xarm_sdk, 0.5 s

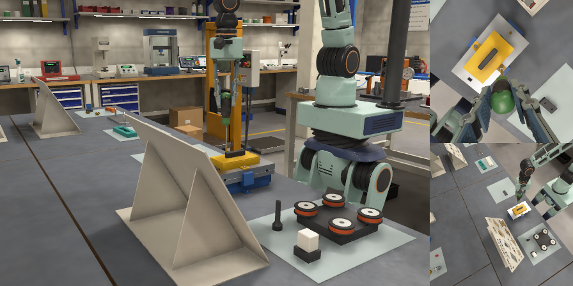R 414 -94 269, 0 0 -100, 84 -55 0, 31. Base. Camera 1078 878 442, -52 -81 -26, -84 54 0
arm.set_servo_cartesian([414.3, -93.8, 269.2, -179.9, 0.2, 56.7])
arm.set_gripper_position(190)
base.move(0.0, 0.0, 0.0)

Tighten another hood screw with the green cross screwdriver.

arm.set_servo_cartesian([409.7, -92.1, 269.7, -180.0, 0.1, 113.4])
arm.set_gripper_position(0)
